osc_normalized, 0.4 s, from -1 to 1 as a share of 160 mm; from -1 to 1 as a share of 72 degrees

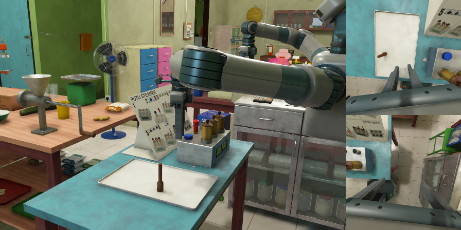R 505 -352 320, 0 0 -100, 0 -100 0, 128. L 513 330 186, -1 -1 -100, 32 -95 0, 31. Base. Camera -25 1260 550, 50 -82 -26, -85 -53 2

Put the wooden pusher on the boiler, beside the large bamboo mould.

[0.000, 0.002, 0.001, 0.000, 0.000, 0.000, -1.00, 0.032, 0.492, -0.194, 0.000, 0.000, 0.000, 0.52, 0.000, 0.000, 0.000]
